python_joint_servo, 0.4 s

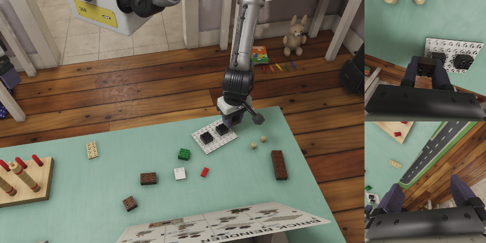R joints 104 -2 -83 66 -80 102 -111, 543 94 295, 0 0 -100, 0 -100 0, 94. L joints 15 124 -67 112 115 -37 42, 197 646 60, 0 1 -100, 84 -54 0, 30. Torso joints 183. Base. Camera 775 846 805, -51 -36 -78, -52 85 -5
right.servo_j([1.818, -0.031, -1.448, 1.143, -1.390, 1.775, -1.933])
right.gripper.move(0.094)
left.servo_j([0.266, 2.164, -1.175, 1.957, 2.001, -0.650, 0.739])
left.gripper.move(0.030)
torso.move(0.183)
base.move(0.000, 0.000, 0.000)

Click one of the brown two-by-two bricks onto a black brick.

right.servo_j([1.817, -0.031, -1.448, 1.144, -1.390, 1.775, -1.932])
left.servo_j([0.178, 2.136, -1.073, 1.986, 1.955, -0.636, 0.936])
left.gripper.move(0.000)
